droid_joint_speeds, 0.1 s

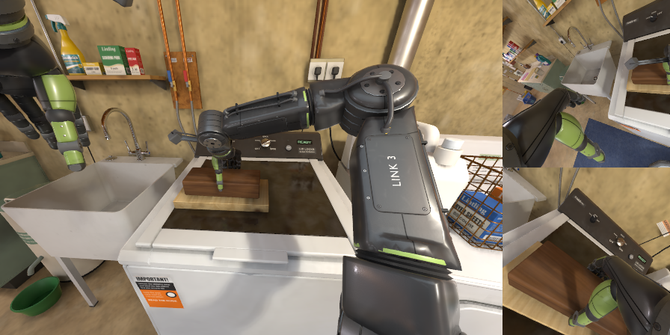R joints -29 142 36 104 89 -75 95, 514 -316 89, 6 -6 -100, 70 -71 9, 85, tips 15 -8 124, 20 92 126, 4 93 126, -12 93 121, -28 92 108. L joints 141 9 -88 75 102 -97 67, 426 -26 277, 0 0 -100, -100 0 0, 96, tips 15 12 123, 21 -106 124, 4 -106 125, -13 -107 122, -28 -104 102. Torso joints 322. Camera 92 -63 358, 68 -59 -44, -66 -75 0

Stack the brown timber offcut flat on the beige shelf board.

[-0.07, -0.05, 0.07, 0.02, -0.07, -0.04, 0.04, 0.28, 0.000, 0.000, 0.000, 0.000, 0.000, 0.000, 0.000, 0.000, 0.000, 0.000, 0.000, 0.000, 0.000, 0.000, 0.000, 0.00, 0.00, 0.00, 0.00, 0.00, 0.00, 0.00, 0.00, 0.000, 0.000, 0.000, 0.000, 0.000, 0.000, 0.000, 0.000, 0.000, 0.000, 0.000, 0.000, 0.000, 0.000, 0.000, 0.002]
